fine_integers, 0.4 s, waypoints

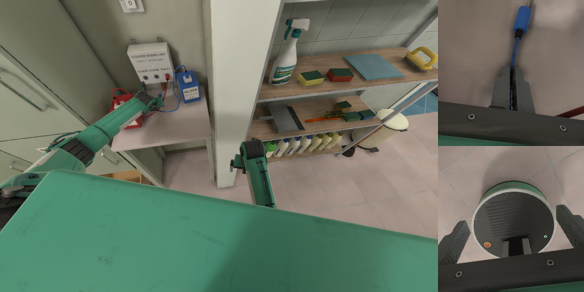R 420 -55 880, 0 0 -100, 0 -100 0, 110. L 751 511 900, 62 21 -75, 33 -95 0, 4. Base. Camera 122 15 1575, 51 9 -85, 18 -98 0
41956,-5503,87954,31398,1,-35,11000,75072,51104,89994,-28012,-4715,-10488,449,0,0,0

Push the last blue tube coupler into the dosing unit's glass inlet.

41964,-5511,87955,31398,1,-46,11000,72809,49912,89891,-27955,-4881,-10450,3549,-5,-4,0
